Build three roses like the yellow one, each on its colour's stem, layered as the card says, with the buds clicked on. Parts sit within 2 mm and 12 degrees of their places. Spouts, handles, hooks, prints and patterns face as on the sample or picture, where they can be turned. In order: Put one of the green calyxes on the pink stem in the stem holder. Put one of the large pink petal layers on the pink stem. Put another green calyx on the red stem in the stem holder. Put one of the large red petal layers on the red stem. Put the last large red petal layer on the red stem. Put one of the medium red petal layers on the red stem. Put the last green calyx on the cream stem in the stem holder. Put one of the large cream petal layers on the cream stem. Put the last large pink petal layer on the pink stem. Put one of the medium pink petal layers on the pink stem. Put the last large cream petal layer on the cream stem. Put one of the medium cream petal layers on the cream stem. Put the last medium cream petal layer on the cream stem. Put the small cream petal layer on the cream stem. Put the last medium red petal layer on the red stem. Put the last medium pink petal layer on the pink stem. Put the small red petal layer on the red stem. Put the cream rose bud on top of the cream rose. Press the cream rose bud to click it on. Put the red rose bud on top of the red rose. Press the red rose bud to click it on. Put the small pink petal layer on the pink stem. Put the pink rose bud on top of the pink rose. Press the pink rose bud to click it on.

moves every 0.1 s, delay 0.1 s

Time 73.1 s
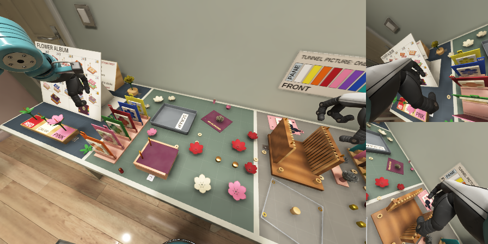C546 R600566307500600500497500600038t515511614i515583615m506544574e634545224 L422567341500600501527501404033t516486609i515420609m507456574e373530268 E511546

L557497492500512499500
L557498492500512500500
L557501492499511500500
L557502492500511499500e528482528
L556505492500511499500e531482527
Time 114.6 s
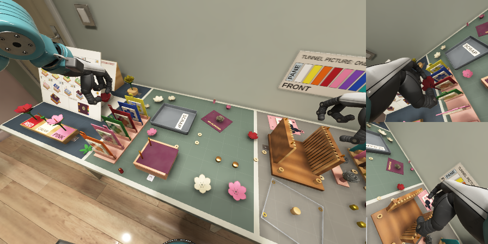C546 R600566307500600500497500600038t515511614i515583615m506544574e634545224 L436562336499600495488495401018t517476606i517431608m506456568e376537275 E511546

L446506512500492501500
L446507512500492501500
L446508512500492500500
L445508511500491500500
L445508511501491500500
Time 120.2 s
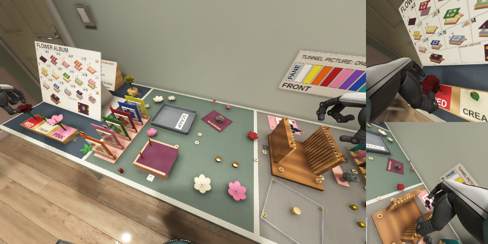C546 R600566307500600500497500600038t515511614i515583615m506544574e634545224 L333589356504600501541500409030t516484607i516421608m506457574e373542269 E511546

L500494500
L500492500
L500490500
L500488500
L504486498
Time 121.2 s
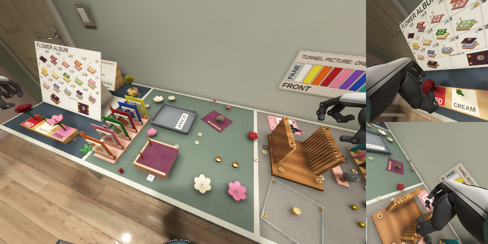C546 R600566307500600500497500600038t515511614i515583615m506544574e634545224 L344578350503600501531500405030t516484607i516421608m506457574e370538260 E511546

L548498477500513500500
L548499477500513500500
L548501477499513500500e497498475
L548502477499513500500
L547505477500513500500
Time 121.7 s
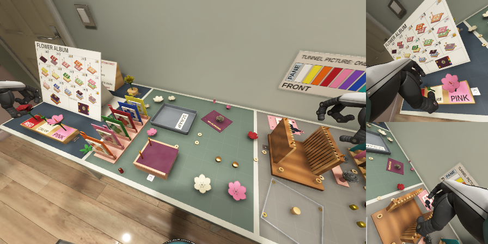C546 R600566307500600500497500600038t515511614i515583615m506544574e634545224 L371577337501600500507500400030t516484607i516421608m506457574e366535241 E511546

L547508477500513500500
L545515479499512500500
L541524481499511500500
L536533483500510500500
L533537484500509499500
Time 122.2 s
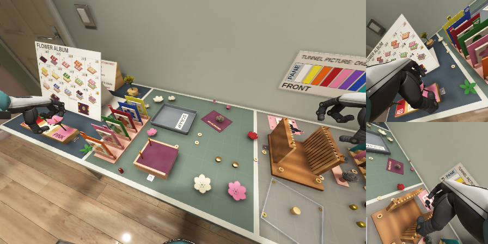C546 R600566307500600500497500600038t515511614i515583615m506544574e634545224 L392585327500600500487500401030t516484607i516421608m506457574e366533235 E511546

L528536486500508499500
L523532489500506500500
L517526491500504500500
L511519494500503500500e500505504
L506511497500502500500
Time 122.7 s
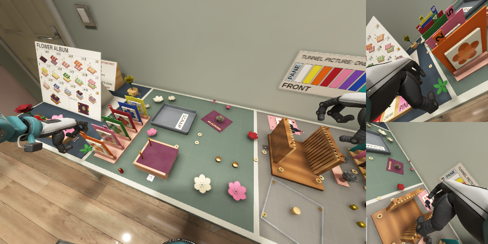C546 R600566307500600500497500600038t515511614i515583615m506544574e634545224 L404602321500600500476500403030t516484607i516421608m506457574e366533235 E511546

L503505499
L501501500
hold
hold
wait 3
L500509499t501496499i501505499
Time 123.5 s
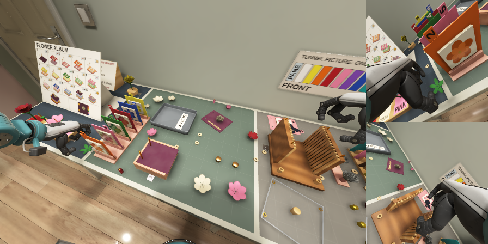C546 R600566307500600500497500600038t515511614i515583615m506544574e634545224 L406604320500600500475500403030t516484607i516421608m506457574e366534236 E511546

L500517499500501500500t500498500i500503500m500500499
L500519499i500502500m500500501
L500517500t500499500i500501500m500500501
L500514500t500498499i500502499m500500499
L500510500t500499500i500501500m500500499
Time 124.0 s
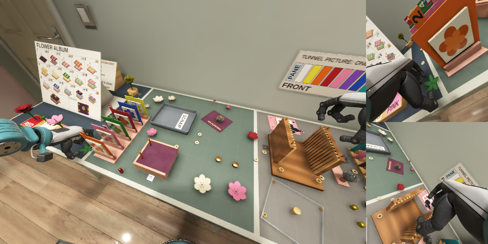C546 R600566307500600500497500600038t515511614i515583615m506544574e634545224 L406611320500600500474500403027t516482607i516424608m506457574e366535238 E511546

L500505500t500498500i500502500m500500498
Lm500500497
L500502499499500500500i500502500
Lm500500497
Lt501499500m500500497
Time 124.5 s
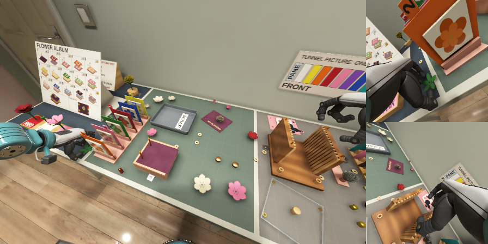C546 R600566307500600500497500600038t515511614i515583615m506544574e634545224 L406613320500600500474500403023t516480606i517427607m506456571e366535239 E511546

Lt501499500
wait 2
L500500500t500499500i500501501m500500501
L500499500
hold
Lt500499500i500502500
hold
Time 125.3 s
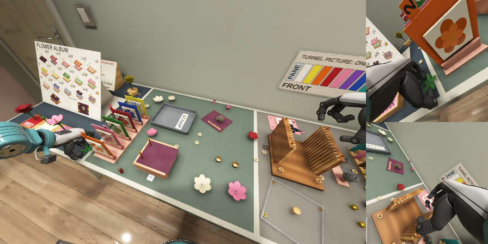C546 R600566307500600500497500600038t515511614i515583615m506544574e634545224 L406613320500600500474500403020t516478606i517429607m506456569e366535239 E511546

hold
Lt501498500i500501500
Li500501500
hold
Lt501496500i501504500m500500505
Li500504500
Lt500496500i500504500
Li500504500
Lt500498500
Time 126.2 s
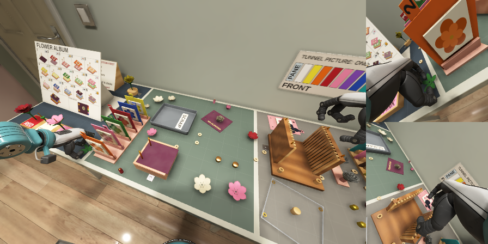C546 R600566307500600500497500600038t515511614i515583615m506544574e634545224 L406613320500600500474500403012t517473606i517434607m506457574e366535239 E511546

Lt500498500
Li500500501
Lt500500499i500502500m500500499
Lm500500498
Lm500500497
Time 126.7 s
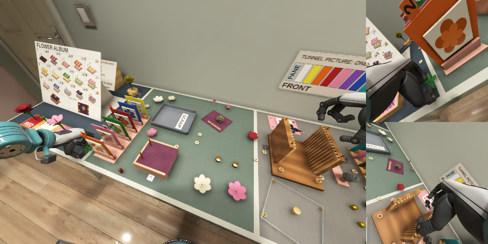C546 R600566307500600500497500600038t515511614i515583615m506544574e634545224 L406613320500600500474500403009t517470606i518436608m506457574e366535239 E511546

Lt500499500i500502499m500500497
hold
hold
Lm500500499
Li500502500
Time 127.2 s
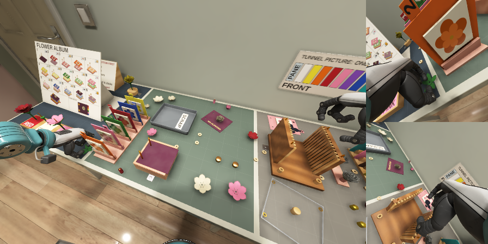C546 R600566307500600500497500600038t515511614i515583615m506544574e634545224 L406613320500600500474500403008t517470606i518438607m506457570e366535239 E511546

hold
hold
hold
hold
hold
hold
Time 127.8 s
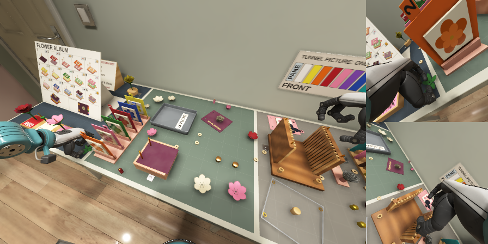C546 R600566307500600500497500600038t515511614i515583615m506544574e634545224 L406613320500600500474500403007t517470606i518438608m506457569e366535239 E511546

hold
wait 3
L500499500
L500495500
L500491500
L500488500t500499500
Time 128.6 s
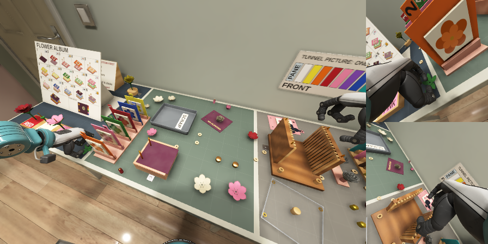C546 R600566307500600500497500600038t515511614i515583615m506544574e634545224 L406612320500600500474500403007t517470606i518439608m506457569e366535239 E511546

L500487500
L500486500m500500501
L500490500
L500495500m500500502
Li500501500
